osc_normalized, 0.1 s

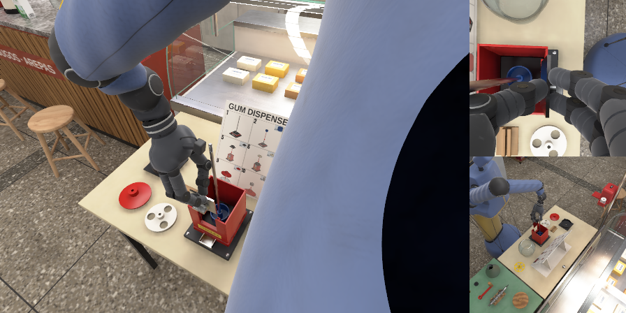R 610 -79 244, -12 -31 -94, -96 28 3, 0, tips 0 -11 176, 15 10 178, -15 10 178. Base. Camera 328 -245 709, 65 18 -74, 24 -97 -2

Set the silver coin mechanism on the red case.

[-0.004, 0.001, -0.007, -0.010, -0.001, 0.002, 1.00, 0.000, 0.000, 0.000, 0.000, 0.000, 0.000, 0.000, 0.000, 0.000, 0.000, 0.000, 0.000]
